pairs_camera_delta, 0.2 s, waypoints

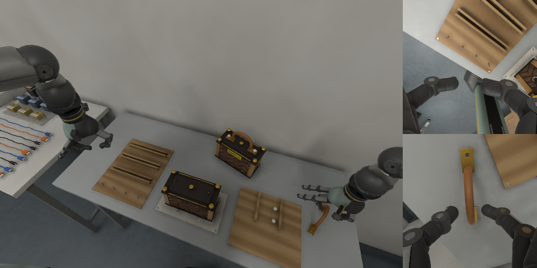R 459 278 666, 0 67 75, -73 -51 46, 29, tips 0 -24 145, 23 101 131, 0 23 146, -23 102 129. L -360 49 636, 0 66 75, 98 -13 12, 25, tips 0 22 129, 23 -98 133, 0 -21 131, -23 -103 129. Base. Camera 761, 0 -66 -75

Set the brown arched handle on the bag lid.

R: position x=+0 y=+4 z=+5 rotation rx=+0.1 ry=+0.0 rz=+0.0 grip=-1 thumb thumb_x=+0 thumb_y=+0 thumb_z=+0 index index_x=+0 index_y=+2 index_z=-2 middle middle_x=+0 middle_y=+0 middle_z=+0 ring ring_x=+0 ring_y=-1 ring_z=+0 | L: position x=+0 y=+0 z=+0 grip=+1 thumb thumb_x=+0 thumb_y=+0 thumb_z=+0 index index_x=+0 index_y=-4 index_z=-4 middle middle_x=+0 middle_y=+0 middle_z=+0 ring ring_x=+0 ring_y=+0 ring_z=+0 | base forward=+0 left=+0 turn_left=+0.0
